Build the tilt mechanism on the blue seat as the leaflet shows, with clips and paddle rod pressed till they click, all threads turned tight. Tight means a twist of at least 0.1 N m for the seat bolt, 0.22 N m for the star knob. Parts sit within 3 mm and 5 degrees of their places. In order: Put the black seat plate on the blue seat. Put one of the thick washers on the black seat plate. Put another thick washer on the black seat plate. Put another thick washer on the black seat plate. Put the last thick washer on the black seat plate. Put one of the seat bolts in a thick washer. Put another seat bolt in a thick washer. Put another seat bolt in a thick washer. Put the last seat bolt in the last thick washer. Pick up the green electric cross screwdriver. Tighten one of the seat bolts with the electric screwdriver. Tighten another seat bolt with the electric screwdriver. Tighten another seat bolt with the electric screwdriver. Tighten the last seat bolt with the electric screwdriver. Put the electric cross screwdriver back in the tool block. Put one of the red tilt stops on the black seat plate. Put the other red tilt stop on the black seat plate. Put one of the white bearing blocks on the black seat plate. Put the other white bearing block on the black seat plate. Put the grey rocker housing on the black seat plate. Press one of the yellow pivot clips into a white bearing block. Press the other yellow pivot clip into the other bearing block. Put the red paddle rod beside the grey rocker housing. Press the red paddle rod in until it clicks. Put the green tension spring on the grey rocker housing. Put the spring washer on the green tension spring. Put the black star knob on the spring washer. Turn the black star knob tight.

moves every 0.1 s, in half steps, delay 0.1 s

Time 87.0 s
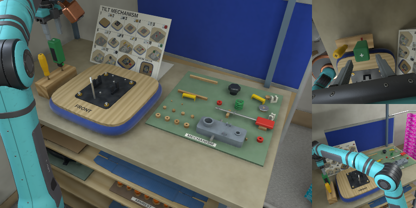C539 R391627525501600500546500589058

hold
hold
hold
R499508497500502500500
R498522495
R498542495
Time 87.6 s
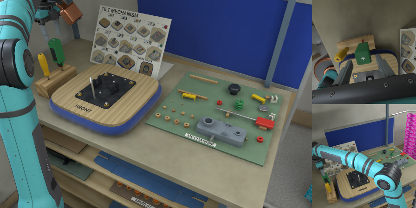C539 R391628525500600499548501588058

R497560496
R499574497
R499580497
R499576497
R499566497
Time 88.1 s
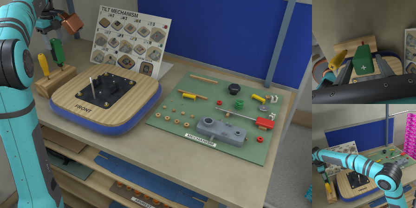C539 R390639525500600499549501587058

R499550497
R501534498
R501520498
R501508498
hold
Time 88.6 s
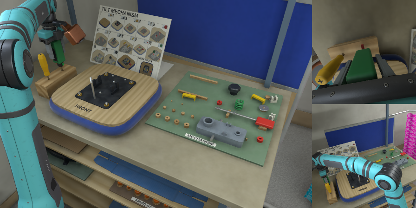C539 R390650524500600499549501587058

hold
R499498497502500501460
R499498497502500501460
R499498497500500500460
R499496497500500500490
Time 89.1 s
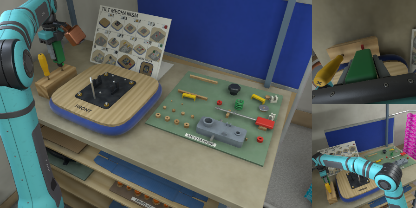C539 R390650524500600500549500587042

R499496497500500500490
R501496498500500500490
hold
hold
hold
hold
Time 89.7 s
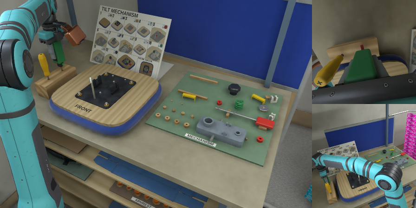C539 R390650524500600500549500587042

R499490497
R499484497
R499468497
R499454497
R499440497
R499428497
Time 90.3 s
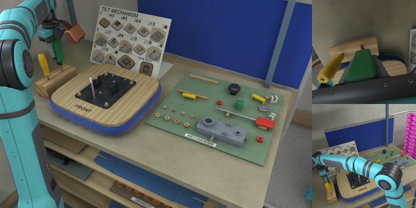C539 R390646524500600500549500587042

R499420497
R501416498501500503500
R509414496
R523416496
R548426492
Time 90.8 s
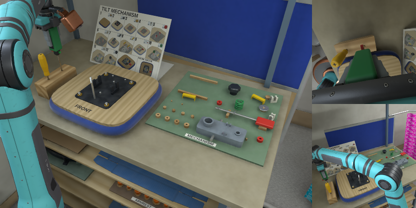C539 R391631524499600500549500587042

R575444489
R604468485
R628490479
R642504478
R648510476
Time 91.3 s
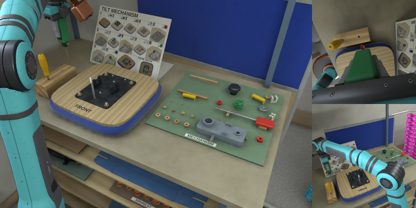C539 R408624522498600500548501587042

R648512476
R644514479
R630518480
R610520483
R578520486
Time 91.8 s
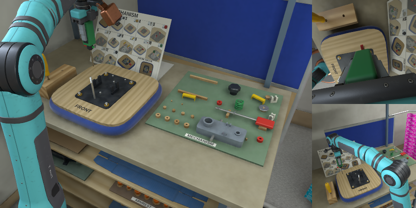C539 R435627519498600500548501587042

R549516490
R523510495
hold
hold
hold
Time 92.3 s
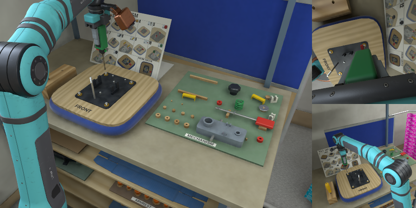C539 R444630518499600500549501587042

hold
R499502497
R499508497
R499516497
R498518499
R498518499
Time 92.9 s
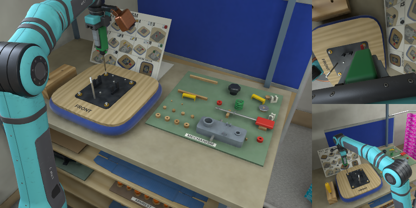C539 R444632518499600500549501587042

R498514499
R499508497
R499506497
hold
R498508499
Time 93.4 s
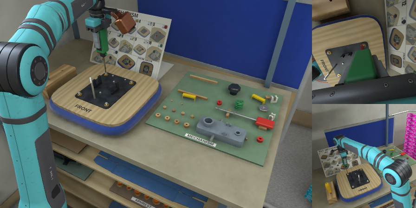C539 R444634518499600500549501587042

hold
hold
hold
R499508497
hold
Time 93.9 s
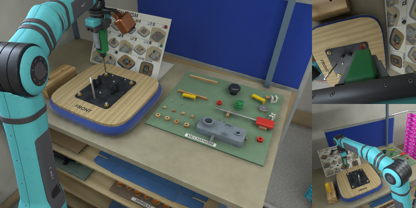C539 R444634518499600500549501587042

R499508497
hold
hold
R498508499
hold
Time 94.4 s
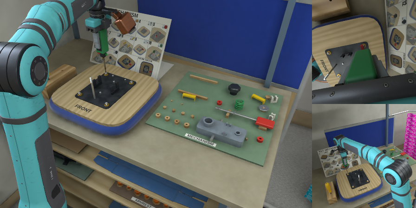C539 R444635518499600500549501587042

hold
R499508497
hold
R499508497
hold
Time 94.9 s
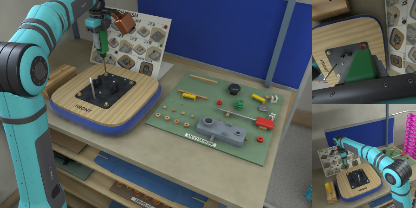C539 R444635518499600500549500587042

R498508499
hold
R498508499
hold
hold
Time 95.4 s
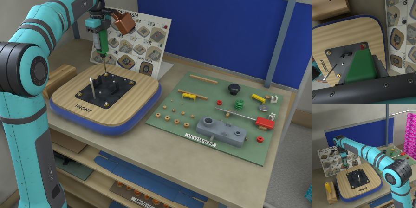C539 R444635518499600500549501587042

R499508497
hold
R499508497
hold
R498508499
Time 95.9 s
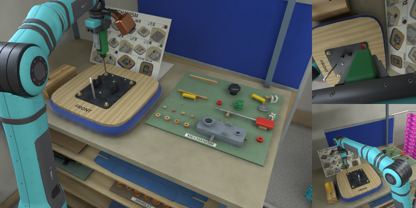C539 R444635518499600500549500587042

hold
hold
hold
R498508499
hold
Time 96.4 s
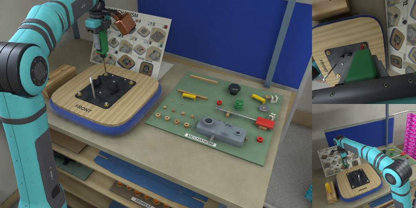C539 R444635518499600500548500588042

hold
hold
R498510499
hold
hold
R499504497
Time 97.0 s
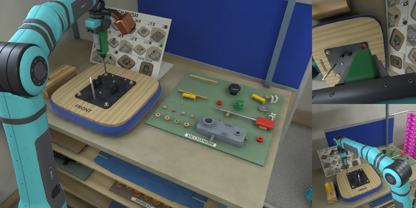C539 R444635518499600500547501588042

R499498497
R499496497500500500500
R499496497500498500500
R499494497500494500500
R499492497500492500500
R499488497500492500500
R499482497
R499478497
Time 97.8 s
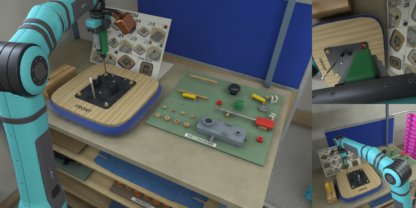C539 R444635518499600500544501590042

R499478497500498500500
R499482497
hold
hold
hold
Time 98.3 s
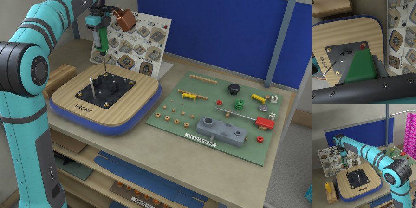C539 R444632518499600500543501590042

R496494498
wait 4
R497494496
hold
hold
R503490495
R510486490
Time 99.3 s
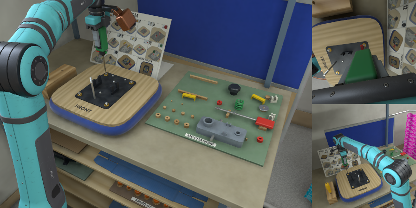C539 R443632518499600500543501590042

R529478480502502501500
R548476467503504499500
R573476451503506499500
R593480439501506498500
R606486433501506498500
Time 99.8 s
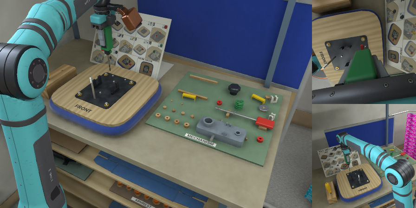C539 R452629513498600501544500590042

R609490430500506500500
R599496436500506500500
R583502445500506500500
R559508459
R537510475
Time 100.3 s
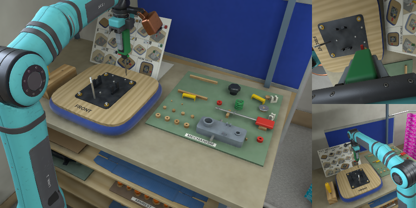C539 R472629501498600501548500588042

R518506485
hold
hold
hold
hold
R498500495
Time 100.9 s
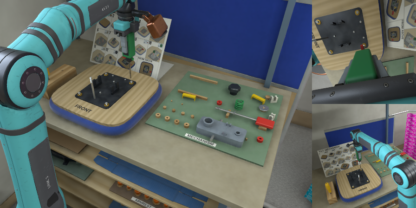C539 R474630499498600501549500587042

R499506493
R498512492
R498514495
R497512496
R498508499
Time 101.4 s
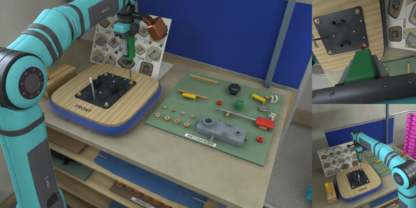C539 R474633499498600501549500587042

R500502500
R501498503
R501496503
R500498504
R499500502
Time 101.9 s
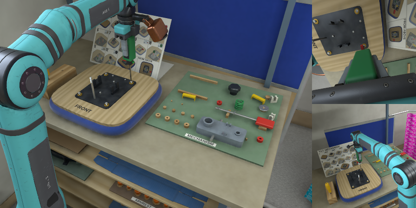C539 R475634500499600501549500587041

R496502498
R497504496
R497508496
hold
hold
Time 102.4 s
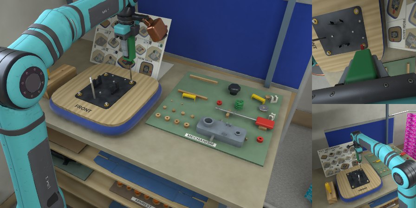C539 R475634499499600501548499587042

hold
R498508499
hold
hold
hold
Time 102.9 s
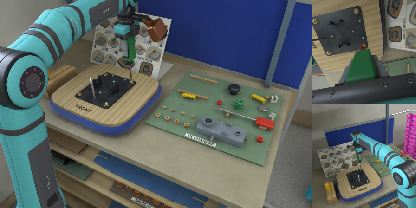C539 R475634500499600501548500587042

R497510496
hold
hold
hold
hold
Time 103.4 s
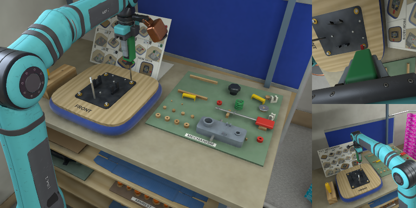C539 R475634499499600501548499587042

R498510499
hold
hold
hold
hold
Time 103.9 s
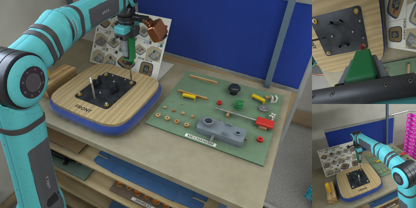C539 R475635500499600501548500587042

hold
hold
R497510496
hold
hold
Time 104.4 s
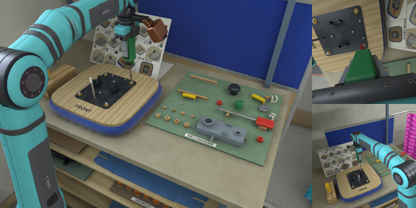C539 R475635500499600501548499587042

hold
hold
hold
R498508499
hold
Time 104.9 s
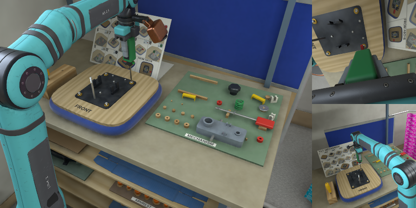C539 R475635499499600501548499587042

R498508499
hold
hold
R497508496500502500500
hold
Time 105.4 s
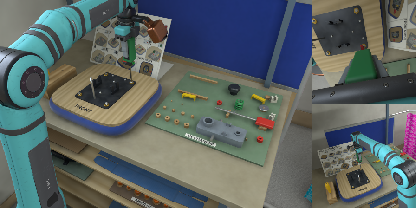C539 R475635500499600501548500588042

hold
hold
hold
hold
hold
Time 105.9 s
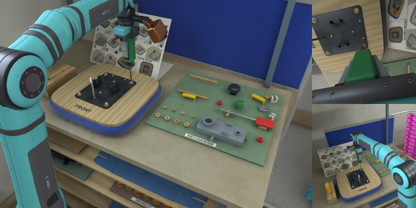C539 R475635500499600501547500588042

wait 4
R499502497
R499496497
R499496497500500500500
R499494497500496500500
R497494496500492500500
